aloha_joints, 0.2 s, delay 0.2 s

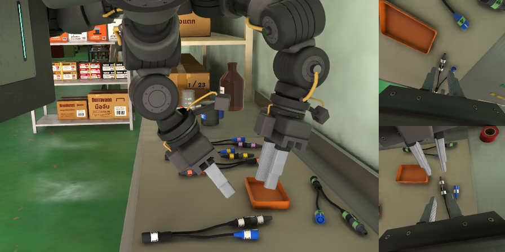R joints 99 -8 -114 108 -63 -34 0, 491 76 85, 52 24 -82, 42 -91 0, 28. L joints 99 8 -117 69 -70 32 -5, 566 111 89, -24 -11 -96, 41 -91 0, 28. Torso joints 726. Camera 549 -571 367, -17 95 -26, 98 18 -1
[1.724, 0.145, -2.034, 1.200, -1.228, 0.567, -0.080, 0.26, 1.735, -0.148, -1.991, 1.886, -1.099, -0.592, 0.001, 0.26, 0.726]

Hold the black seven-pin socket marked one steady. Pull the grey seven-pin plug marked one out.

[1.709, 0.139, -2.037, 1.196, -1.222, 0.550, -0.073, 0.26, 1.716, -0.150, -2.001, 1.866, -1.086, -0.602, -0.020, 0.26, 0.726]
